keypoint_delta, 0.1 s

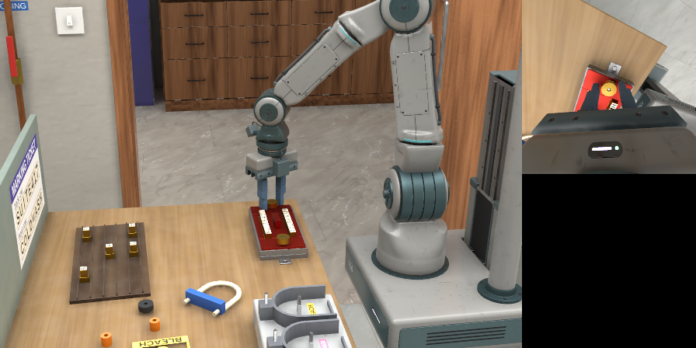R 24 693 1487, 0 100 0, 82 0 58, 35. Base. Camera 737, 0 39 92, 100 0 0

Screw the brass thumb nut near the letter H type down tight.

R499500501526501481479500518 B500500500
